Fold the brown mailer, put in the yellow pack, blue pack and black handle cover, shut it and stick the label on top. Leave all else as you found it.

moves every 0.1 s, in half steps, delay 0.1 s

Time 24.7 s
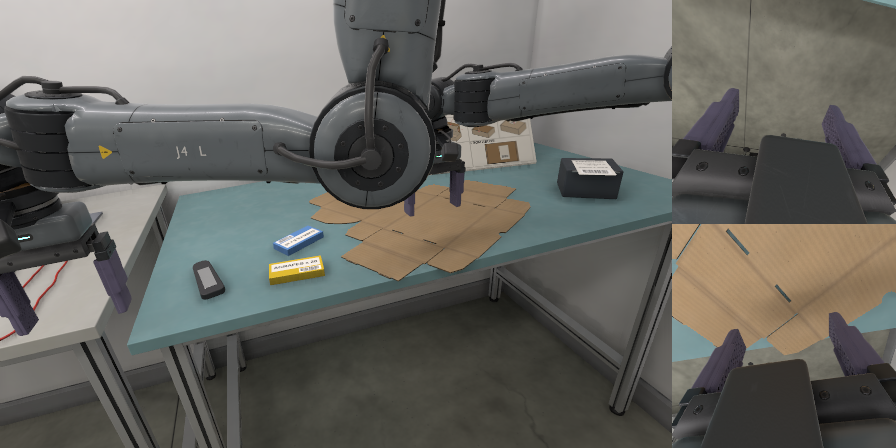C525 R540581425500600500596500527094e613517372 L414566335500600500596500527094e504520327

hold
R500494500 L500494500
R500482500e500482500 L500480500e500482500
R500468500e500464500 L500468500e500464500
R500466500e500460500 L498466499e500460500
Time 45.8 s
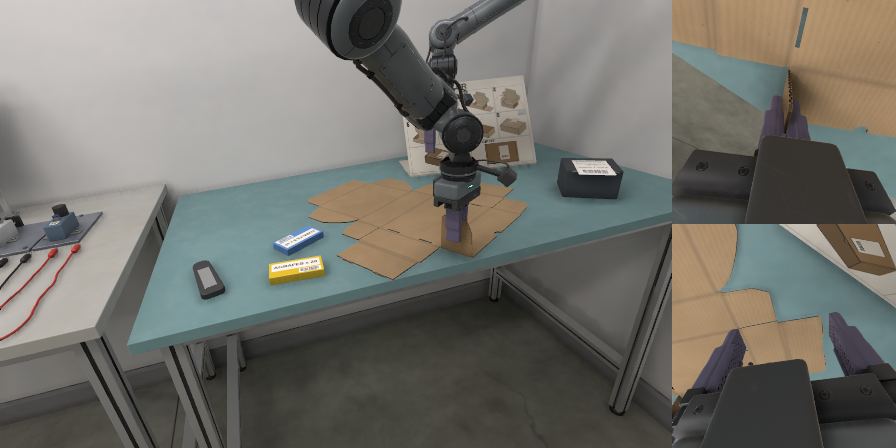C525 R568576520500600500572500569094e632470516 L549595416500600499570500571006e502490368

L475502519e493490514
L481502515502502501500
L488502510502502501520
L494500504
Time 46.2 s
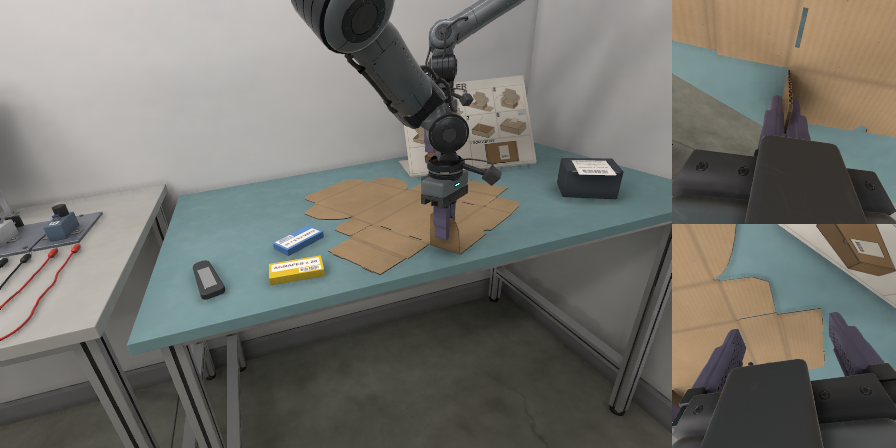C525 R568575520500600500572500569094e632470516 L545595420501600500572500569006e501488370

hold
hold
hold
hold
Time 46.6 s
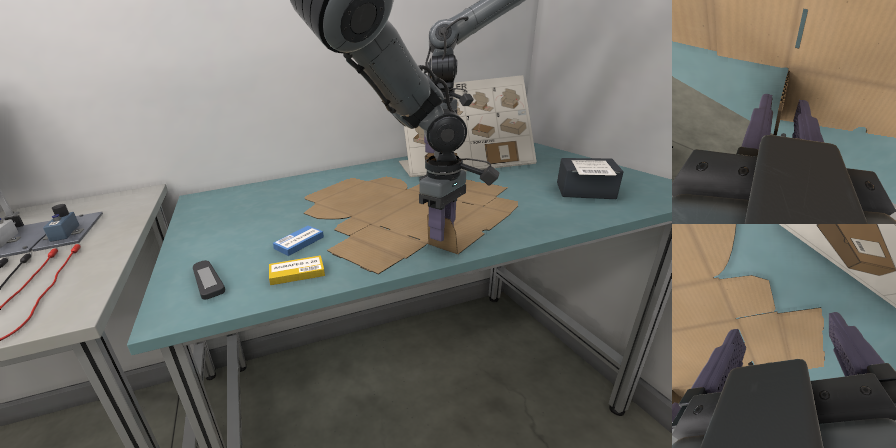C525 R568576520500600500572500569094e632470516 L544595421500600500572500569026e501488370

hold
hold
L500494500
L499456502
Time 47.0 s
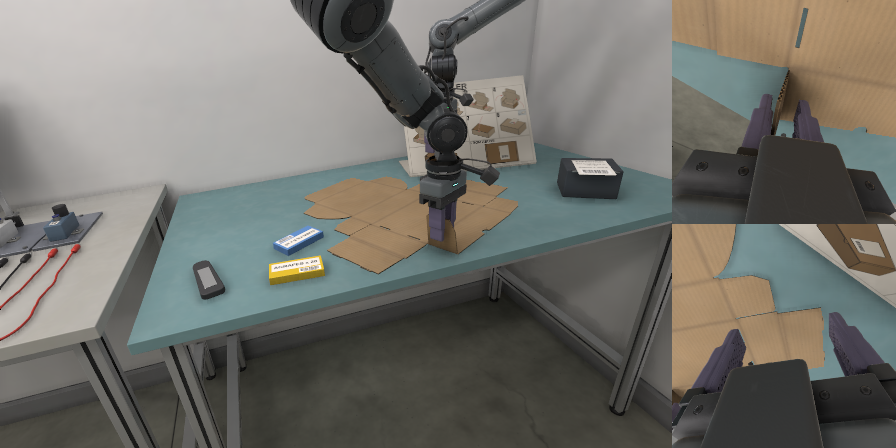C525 R568575520500600500572500569094e632470516 L544595420500600500572500569026e501488370

L495420502500500500473
L478420509e472468502
L457442519
L431470531
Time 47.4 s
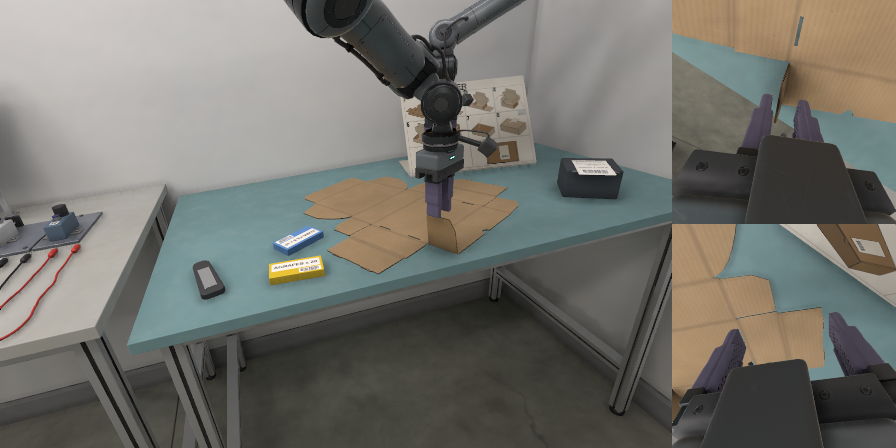C525 R568576520500600500572500569094e632470516 L541580422500600501572500569020e496483369

L412492537
L404500540
R500506500500502500460 L404500542
R503532504500502500460 L404500542e488476521
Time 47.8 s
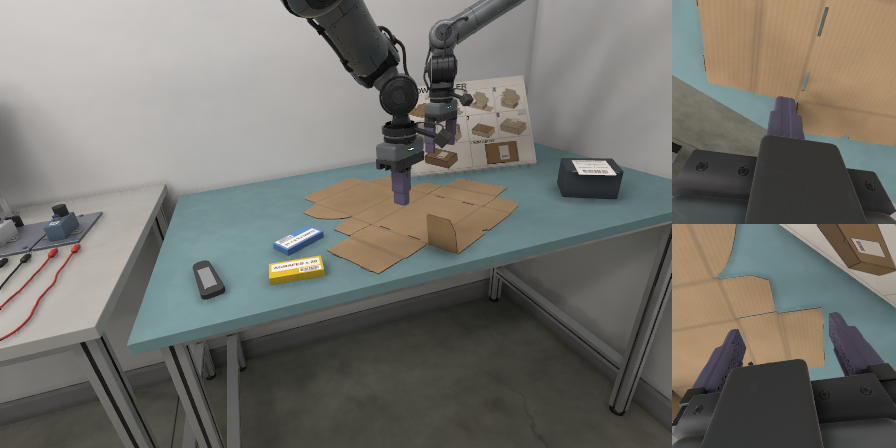C525 R568576520500600500573500569094e632470516 L522578430500600500572500569000e492477370

R504560504500500500460 L404500542e489478526
R504572502 L404500540e494482530
R502568501 L407502539
R500540500502500501460 L415512536
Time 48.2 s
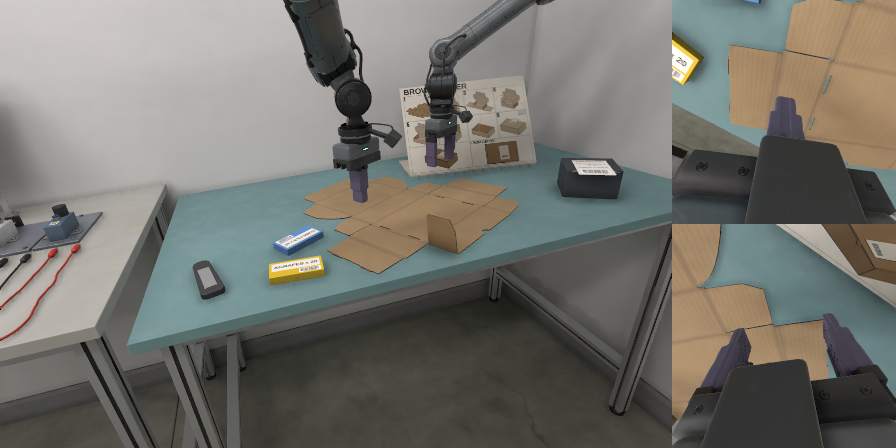C525 R568588520500600500573500568074e628475512 L501578439500600500572500569000e490473375

R500512500502500501460 L429528530
R501500503500500500460 L457558519
R502500501500500500460 L483578507
R503500499500500500460 L498556499
